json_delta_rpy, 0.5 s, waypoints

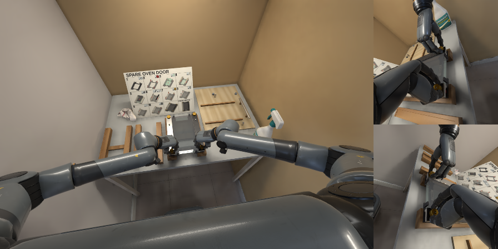R 454 -140 50, -1 -1 -100, 44 90 -1, 12, tips 14 31 124, 25 61 125, 6 59 124, -14 43 56. L 454 25 50, 1 0 -100, -48 88 0, 13, tips 18 -32 124, 25 -61 125, 6 -60 123, -13 -42 57. Base. Camera 121 -10 760, 57 -8 -82, -14 -99 0

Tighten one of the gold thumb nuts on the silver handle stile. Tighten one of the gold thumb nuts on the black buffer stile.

{"right": {"position": {"x": -0.6, "y": 2.4, "z": -1.0}, "rotation": {"roll": 0.5, "pitch": -0.1, "yaw": -35.8}, "grip": 0.00, "thumb": {"thumb_x": 5.6, "thumb_y": 21.9, "thumb_z": -7.0}, "index": {"index_x": -0.9, "index_y": -10.2, "index_z": -3.5}, "middle": {"middle_x": 0.0, "middle_y": -8.1, "middle_z": -3.7}, "ring": {"ring_x": 0.2, "ring_y": -0.3, "ring_z": 0.0}}, "left": {"position": {"x": 2.2, "y": 2.7, "z": -0.4}, "rotation": {"roll": 0.4, "pitch": 0.4, "yaw": -35.5}, "grip": 0.00, "thumb": {"thumb_x": 2.3, "thumb_y": -20.6, "thumb_z": -6.9}, "index": {"index_x": -1.0, "index_y": 10.8, "index_z": -3.8}, "middle": {"middle_x": 0.0, "middle_y": 7.4, "middle_z": -3.4}, "ring": {"ring_x": 0.1, "ring_y": 0.0, "ring_z": -0.1}}, "base": {"forward": -0.1, "left": 0.0, "turn_left": 0.0}}
